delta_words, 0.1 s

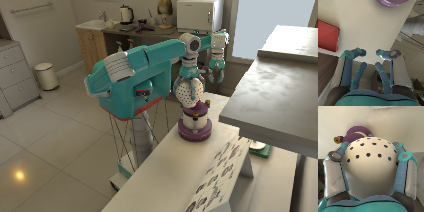R 103 495 869, 0 100 1, -99 1 -15, 112, tips 0 -64 124, 63 0 123, 0 62 123, -62 0 124. L 278 575 1113, 0 100 0, -87 0 -50, 34, tips 0 24 123, 23 0 123, 0 -23 123, -23 0 123. Base. Camera 783, -3 55 84, 100 6 0

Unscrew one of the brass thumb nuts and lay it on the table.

R left 33 down 22 near 48 tipaway 0 close 15t500547495i434500483m500434481r566500483 L left 45 up 6 near 34 cw 20 open 1t500500500i500500500m500500500r500500500 B500500500
